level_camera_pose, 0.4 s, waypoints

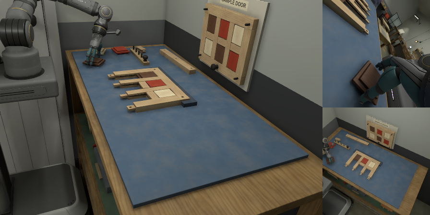R -283 448 1203, -16 99 1, -21 -2 -98, 80, tips 13 -7 104, 18 86 105, 3 86 105. Base. Camera 482, 3 49 87, 100 -6 0
R429612551484599501479498402080t500500500i500500500m500500500 B500500500

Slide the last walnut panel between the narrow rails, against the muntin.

R429614551485599502479498402065t500507500i500495500m500493500
